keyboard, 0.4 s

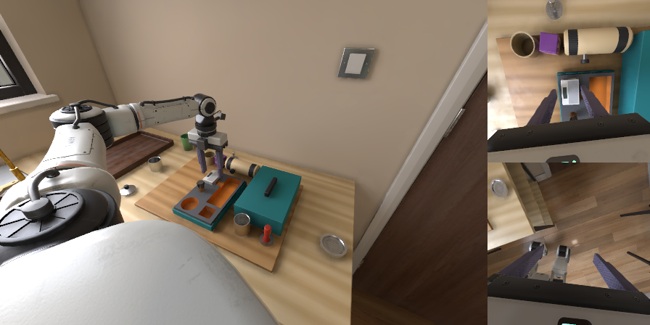R 309 274 -63, 0 100 0, 58 0 -81, 128. L -122 444 587, 1 100 2, 93 0 -38, 61. Base. Head 54 34. Camera 1276, 0 57 82, 100 0 0

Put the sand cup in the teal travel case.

L> a12 r17 w60 i6 q22 l1 z13
